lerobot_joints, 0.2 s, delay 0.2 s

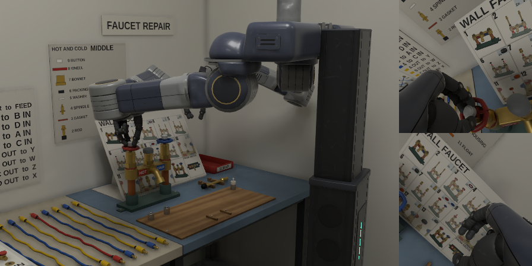R joints 70 74 -70 110 59 -83 35, 492 -303 1092, 0 0 -100, 100 -5 0, 30, tips 15 24 124, 24 69 126, 6 69 125, -10 40 66, -21 39 60. L joints 13 83 -85 85 47 -84 75, 558 -7 1042, -1 0 -100, -100 -5 1, 11, tips 15 -31 123, 25 -57 126, 6 -56 124, -10 -40 62, -21 -39 56. Torso joints 645. Base. Camera -394 1158 1380, 50 -84 -20, -86 -51 0
{"right_j1.pos": 69.9, "right_j2.pos": 74.1, "right_j3.pos": -70.0, "right_j4.pos": 109.9, "right_j5.pos": 58.9, "right_j6.pos": -83.3, "right_j7.pos": 34.7, "right_grip.pos": 31, "right_thumb_x.pos": 15.0, "right_thumb_y.pos": 24.1, "right_thumb_z.pos": 124.4, "right_index_x.pos": 23.6, "right_index_y.pos": 68.8, "right_index_z.pos": 125.7, "right_middle_x.pos": 6.0, "right_middle_y.pos": 68.9, "right_middle_z.pos": 125.4, "right_ring_x.pos": -9.7, "right_ring_y.pos": 40.3, "right_ring_z.pos": 66.3, "right_little_x.pos": -21.4, "right_little_y.pos": 38.9, "right_little_z.pos": 59.7, "left_j1.pos": 12.6, "left_j2.pos": 83.2, "left_j3.pos": -85.4, "left_j4.pos": 84.9, "left_j5.pos": 47.3, "left_j6.pos": -84.0, "left_j7.pos": 75.0, "left_grip.pos": 11, "left_thumb_x.pos": 14.8, "left_thumb_y.pos": -31.3, "left_thumb_z.pos": 123.4, "left_index_x.pos": 24.7, "left_index_y.pos": -57.3, "left_index_z.pos": 125.6, "left_middle_x.pos": 5.5, "left_middle_y.pos": -56.5, "left_middle_z.pos": 124.3, "left_ring_x.pos": -9.6, "left_ring_y.pos": -40.5, "left_ring_z.pos": 62.5, "left_little_x.pos": -20.8, "left_little_y.pos": -39.3, "left_little_z.pos": 56.0, "t1.pos": 645.4, "forward.pos": 0.0, "left.pos": 0.0, "turn_left.pos": 0.0}

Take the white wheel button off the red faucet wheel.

{"right_j1.pos": 69.8, "right_j2.pos": 74.1, "right_j3.pos": -70.1, "right_j4.pos": 109.7, "right_j5.pos": 58.9, "right_j6.pos": -83.2, "right_j7.pos": 34.6, "right_grip.pos": 31, "right_thumb_x.pos": 15.2, "right_thumb_y.pos": 23.9, "right_thumb_z.pos": 124.4, "right_index_x.pos": 23.3, "right_index_y.pos": 69.0, "right_index_z.pos": 125.6, "right_middle_x.pos": 6.5, "right_middle_y.pos": 69.3, "right_middle_z.pos": 125.3, "right_ring_x.pos": -9.8, "right_ring_y.pos": 40.6, "right_ring_z.pos": 66.3, "right_little_x.pos": -20.4, "right_little_y.pos": 38.9, "right_little_z.pos": 59.7, "left_j1.pos": 12.3, "left_j2.pos": 85.2, "left_j3.pos": -82.9, "left_j4.pos": 84.8, "left_j5.pos": 49.1, "left_j6.pos": -86.0, "left_j7.pos": 73.5, "left_grip.pos": 0, "left_thumb_x.pos": 17.4, "left_thumb_y.pos": -48.5, "left_thumb_z.pos": 117.3, "left_index_x.pos": 21.4, "left_index_y.pos": -42.3, "left_index_z.pos": 119.7, "left_middle_x.pos": 5.3, "left_middle_y.pos": -48.8, "left_middle_z.pos": 121.0, "left_ring_x.pos": -10.1, "left_ring_y.pos": -41.5, "left_ring_z.pos": 58.5, "left_little_x.pos": -20.9, "left_little_y.pos": -39.9, "left_little_z.pos": 53.0, "t1.pos": 645.6, "forward.pos": 0.0, "left.pos": 0.0, "turn_left.pos": 0.0}
